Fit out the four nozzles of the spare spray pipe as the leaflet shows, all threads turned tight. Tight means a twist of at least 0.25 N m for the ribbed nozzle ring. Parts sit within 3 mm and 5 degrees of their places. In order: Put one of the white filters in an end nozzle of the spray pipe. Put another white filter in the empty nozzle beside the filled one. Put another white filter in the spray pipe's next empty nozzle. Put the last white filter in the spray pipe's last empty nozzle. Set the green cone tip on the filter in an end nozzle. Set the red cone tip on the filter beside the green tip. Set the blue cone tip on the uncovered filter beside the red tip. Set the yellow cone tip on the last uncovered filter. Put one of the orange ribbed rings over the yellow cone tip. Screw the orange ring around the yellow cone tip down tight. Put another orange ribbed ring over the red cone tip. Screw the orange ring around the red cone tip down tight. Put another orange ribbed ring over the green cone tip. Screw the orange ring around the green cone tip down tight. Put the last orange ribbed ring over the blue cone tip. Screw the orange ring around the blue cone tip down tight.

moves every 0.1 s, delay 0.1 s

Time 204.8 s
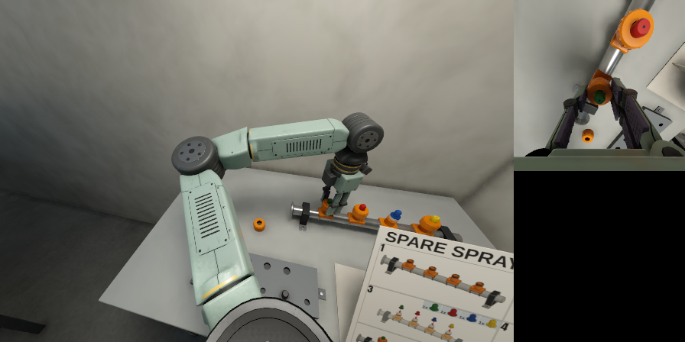C540 R558609331501600500514500401038e469562323

R501501499500557500500e501499500
R501501499500557500500
R501501499500556500500e502498500
R501501499500557500500e501498500
R501501498500558500500e501502501
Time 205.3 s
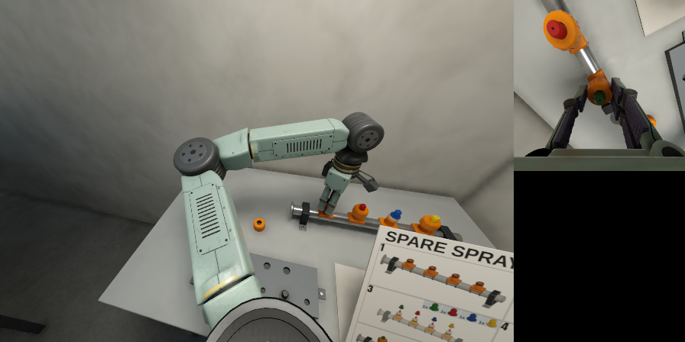C540 R558609331500600500426500433038e470563323

R501501498500558500500e500497499
R501501498500558500500
R500501499500556500500e500500500
R500501499499557500500e500496499
R500501499500558500500
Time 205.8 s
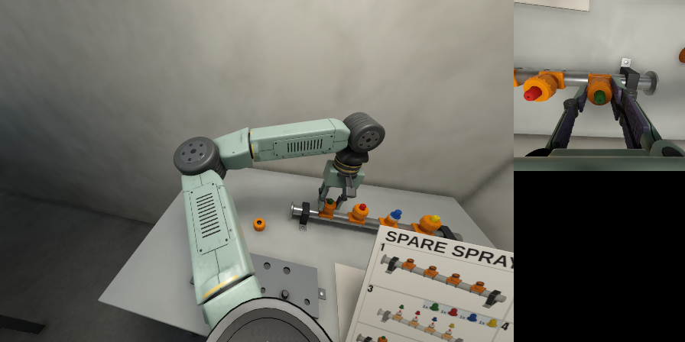C540 R558609331500600500404500527038e470563323

R500501499500557500500
R500501499500558501500
R500501499500545501500
R500501499500523501500
hold
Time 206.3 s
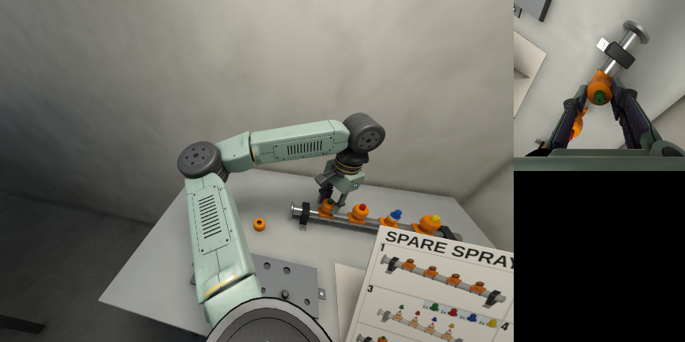C540 R558609331500600500467500594038e470567325

hold
hold
R500501500500499500510
hold
hold
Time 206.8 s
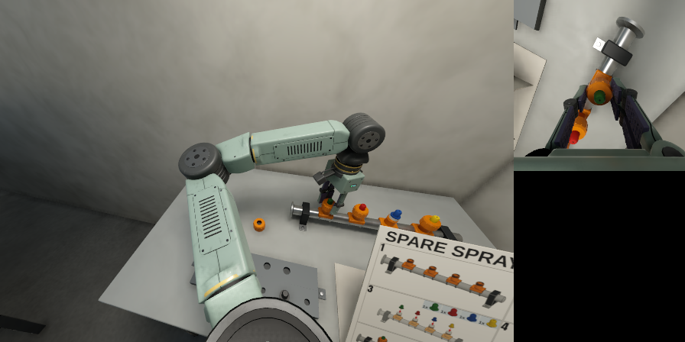C540 R559609331500600500473500596040e471567325

hold
hold
hold
R500500500500488500500
R500500500500467500500
R499500500500450500500
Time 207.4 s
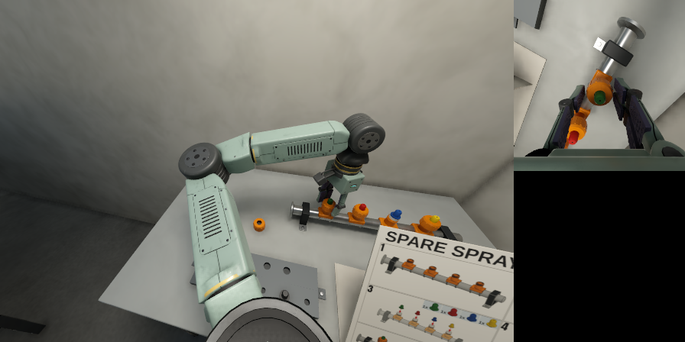C540 R559609331500600500468500595048e471567325

R499500500500444500500
R500500500500443500500
R500500500500444500500
R500500500500443500500e498479493
R500500500500442500500
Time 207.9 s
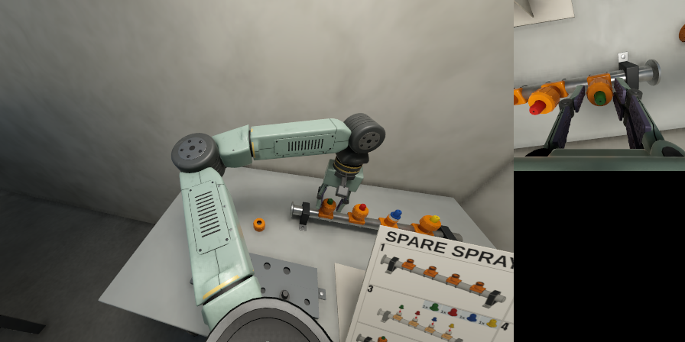C540 R558609331499600500402500520048e469557322

R500499500500443499500
R500500500500444499500e498489495
R500500500500443500500e499496498
R500500500500443500500e500496498
R500500500500444500500e500501500
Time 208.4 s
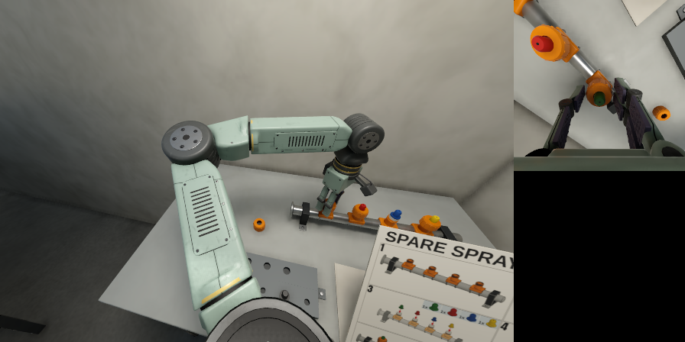C540 R558609331500600500424500435048e469552320

R500500500500443500500e499498499
R500500500500443500500e500502501
R500500500500443500500e500499500
R500500499500444500500e500505502
R500500500500443500500e500500500
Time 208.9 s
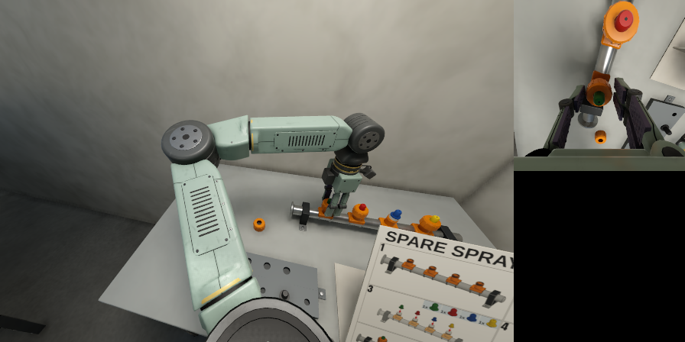C540 R558609331500600500514500401048e469551319

R500500500500443500500e500500500
R500500500501444500500e500500500
R500500500501443500500e500497499
R500500500500444500500e500502501
R500500500500442500500
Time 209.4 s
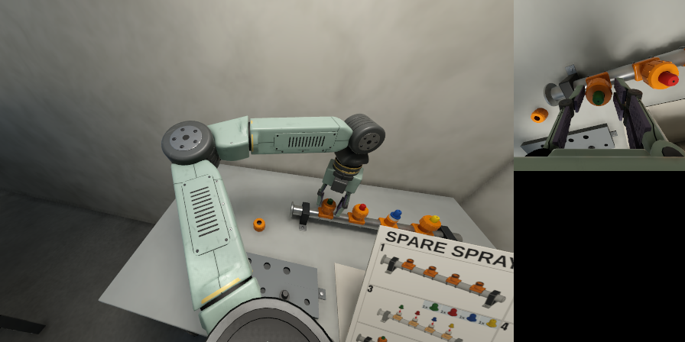C540 R558609331500600501591500458048e469551319

R500500500500444500500e500502501
R500499500500442500500e500500500
R500500500500444499500e500502500
R500500500500444500500e500500500
R500500500500443500500
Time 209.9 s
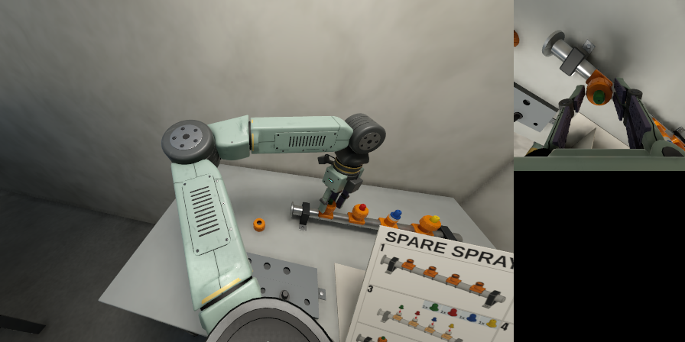C540 R558609331500600500584500554048e469551319

R500500500500455500500
R500500500500476500500
R500500500
hold
R500500500500501500480
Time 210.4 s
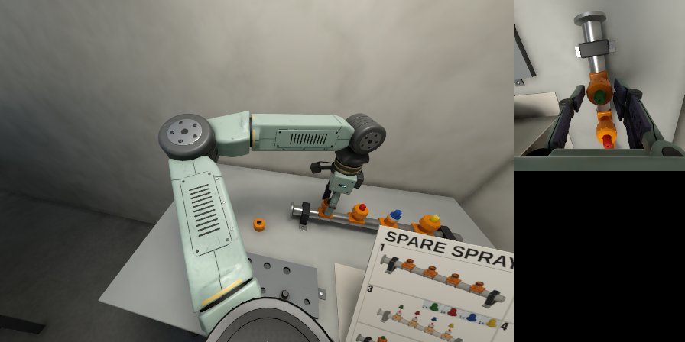C540 R558609331500600500537500593048e469548318

R500500500
hold
hold
hold
hold
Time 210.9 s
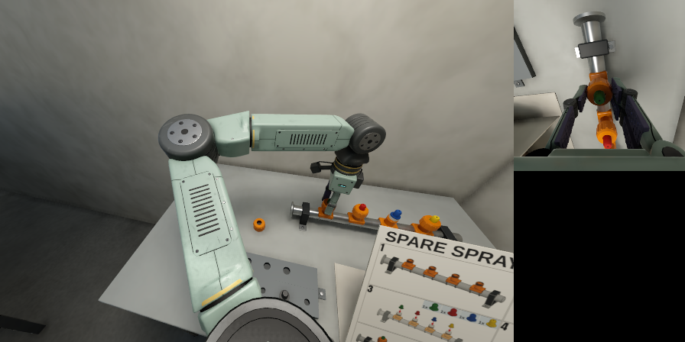C540 R558609331500600500538500593039e469548318

hold
hold
R500500500500512500500
R500500500500533500500e499516506
R500500500500549500500
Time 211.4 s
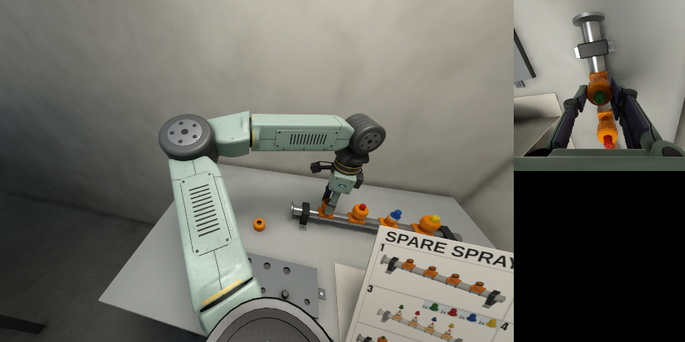C540 R558609331500600500543500590038e469548318

R500500500500556500500
R500500500500556500500
R500500500500557500500
R501500500500556500500e502520507
R501500500500557500500
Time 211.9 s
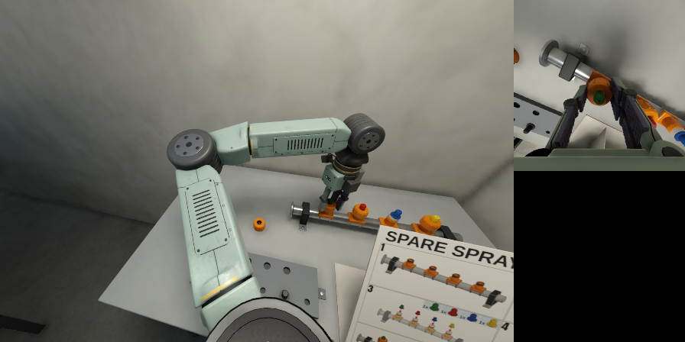C540 R558609331500600500598500520038e469558322

R501500500500558500500e501505502
R501500500500556500500
R501500500500556500500
R501501500500557500500e501499500
R501501500500557500500e501495499
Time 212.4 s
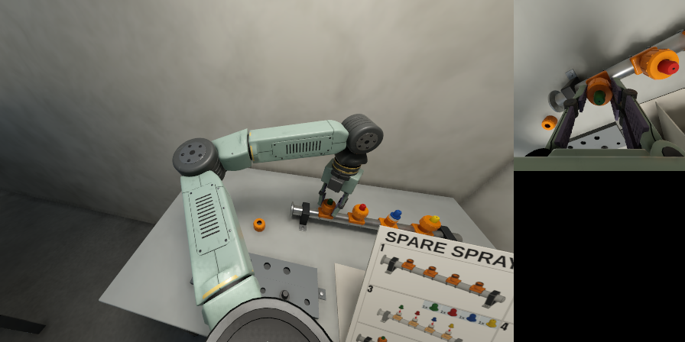C540 R558609331501600500569500428038e469564324

R501501500500556500500
R501501500500557500500e502498500
R501501499500557500500
R501501499500557500500e502502501
R501501499500558500500e501495499
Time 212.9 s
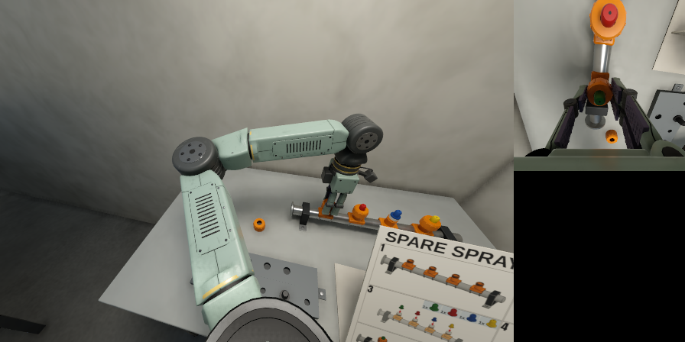C540 R558609331500600500477500403038e469563323

R501501499500558500500
R501501499500557500500e500499500
R501501499500556500500e500496499
R501501499500557500500
R501501499500557500500e500499500
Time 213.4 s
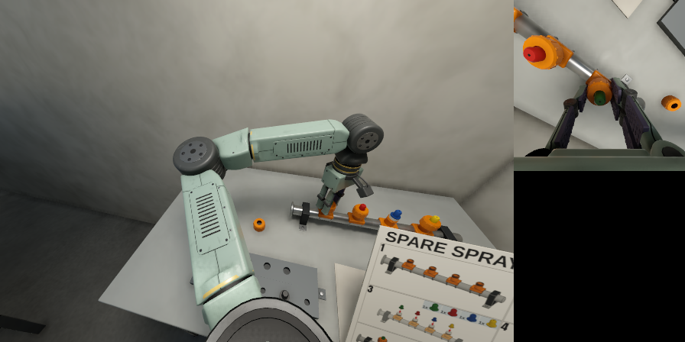C540 R558609331500600499405500467038e470562323

R500501499500558500500e500499500
R500501499500556500500
R500501499500557500500e500501500
R500501500500553500500e500497499
R500500500500545500500
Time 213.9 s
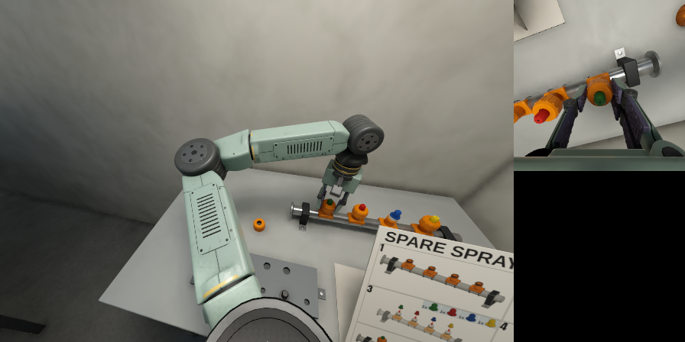C540 R558610331499600500421500562039e470563324

R500500500500537500500
R500500500500530500500
R501500499500521500500
hold
R501500500500504500500
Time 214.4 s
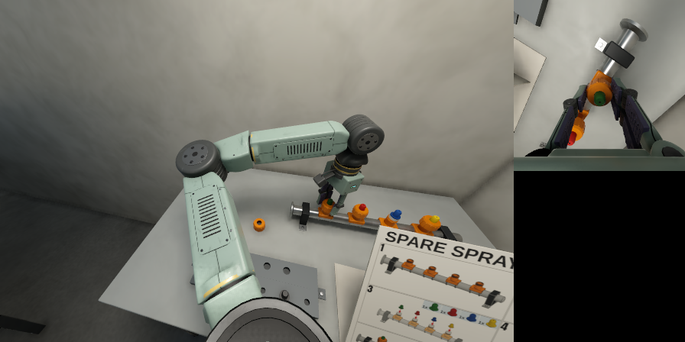C540 R558610331500600500470500595039e470565324

hold
hold
R501500500500501500518
hold
hold
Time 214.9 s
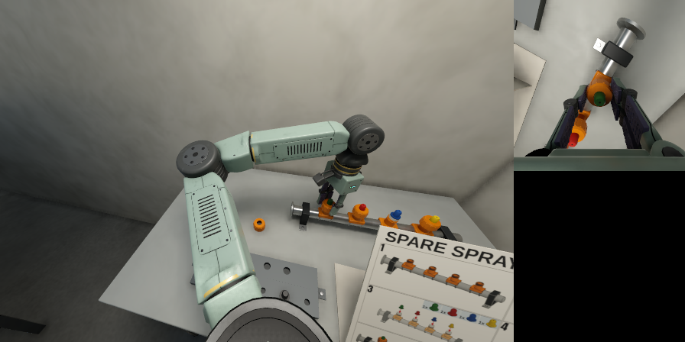C540 R558610331499600500473500596038e470566324

hold
hold
hold
R500499500
R500489500
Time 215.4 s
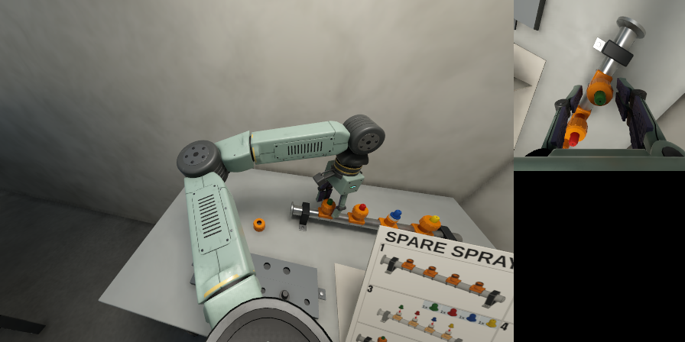C540 R558610331499600500473500596056e470566324

R499478500
R497470500500496500500
R493471499500492500500
R485478499500486500500
R477488498500483500500
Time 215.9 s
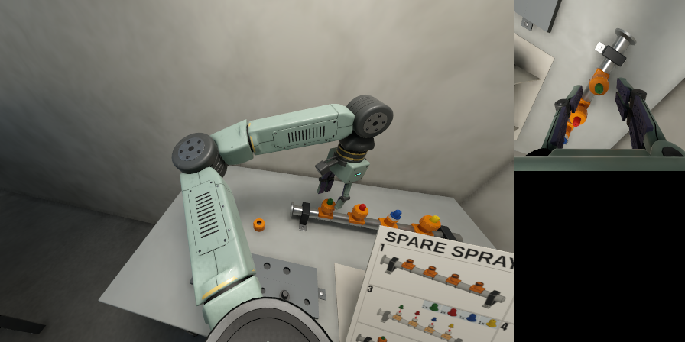C540 R556598331500600500466500594056e470560323

R473496498500481500500
R473501499500481500500
R473504498500480500500e473496483
R473505498500480500500
R472506498500480500500
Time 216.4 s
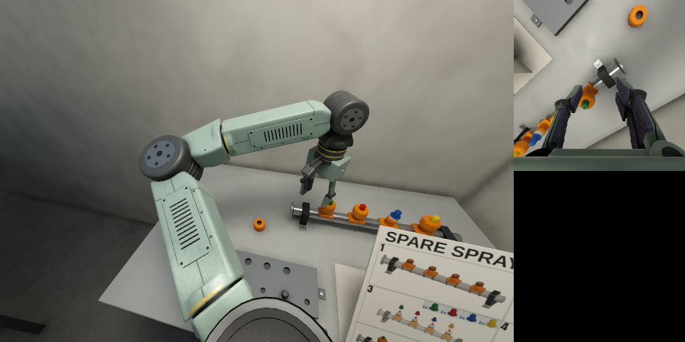C540 R543597330500600500436500577056e458558316

R474508499499481500500
R474510499499481500500
R474511498500481501500
R474511498500481501500
R475511498500480500500
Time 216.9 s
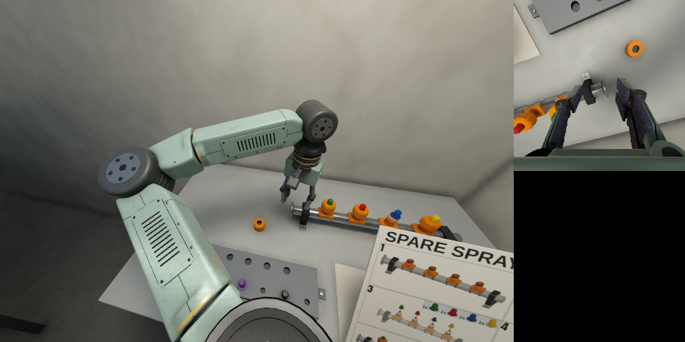C540 R529602329500600500414500551056e445558307

R476512499500480500500
R475513498500480500500
R476514498500481500500
R477515498500481500500
R477516499500481500500
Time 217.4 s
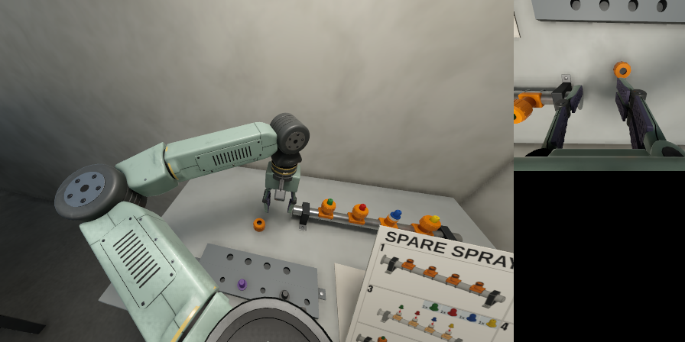C540 R517608328500600500402500518056e435561296

R477517499500481500500
R478517499500481500500e487503480
R481517498500481500500e490501482
R484516499500483500500
R487513499500487500500
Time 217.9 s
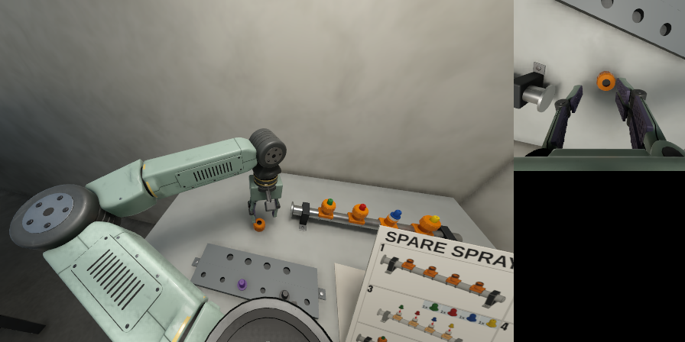C540 R506617328500600500401500484056e427563286

R493508499
R498503500500498500500
hold
hold
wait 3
R500509500
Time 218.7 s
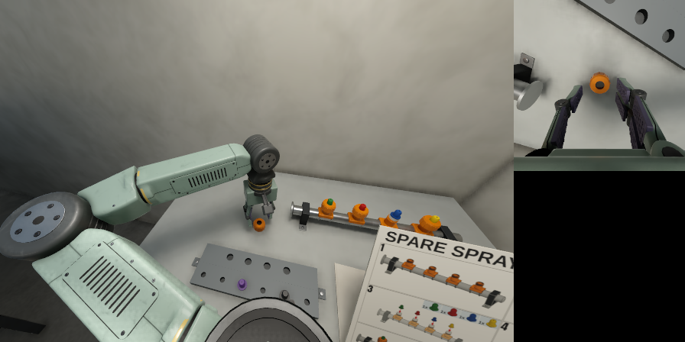C540 R503620328500600500403500476056e425564283

R500517500
R500520499
R500515500
R500510500
R500506500
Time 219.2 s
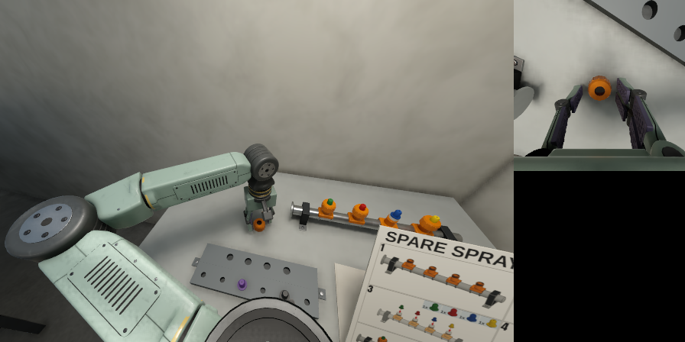C540 R503627327500600500403500476056e424567283

R500503499
hold
R500500500
R500500501500500500474
hold
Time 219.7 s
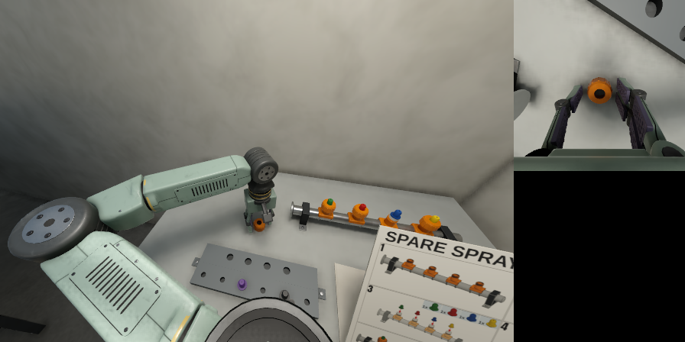C540 R503628327500600500403500476056e424568283

R500500500
hold
hold
hold
hold
